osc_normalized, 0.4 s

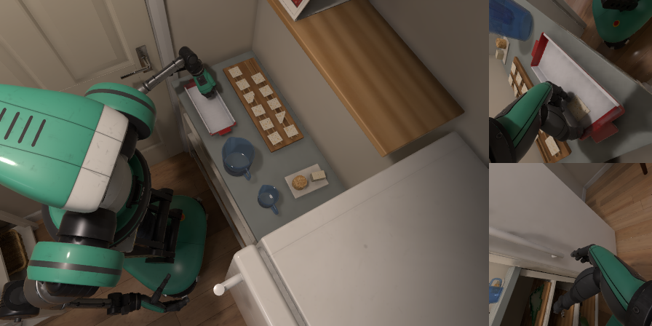R 186 -235 766, 68 73 -11, 66 -67 -36, 96, tips 15 -12 123, 21 106 124, 4 106 125, -13 107 122, -28 104 102. L 184 603 875, 9 52 -85, -50 76 41, 39, tips 15 -10 125, 14 -84 126, 6 -44 74, -10 -41 65, -22 -40 59. Base. Camera 348 -225 2089, 3 37 -93, 99 9 7

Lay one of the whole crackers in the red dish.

[0.000, 0.000, 0.000, 0.000, 0.000, 0.000, -1.00, 0.000, 0.000, 0.000, 0.000, 0.000, 0.000, 0.000, 0.000, 0.000, 0.000, 0.000, 0.000, 0.000, 0.000, 0.000, -0.077, 0.117, 0.002, 0.000, 0.000, 0.000, 0.19, 0.000, 0.000, 0.000, 0.000, 0.000, 0.000, 0.000, 0.000, 0.000, 0.000, 0.007, 0.006, 0.002, 0.004, 0.006, 0.000, 0.000, 0.000]
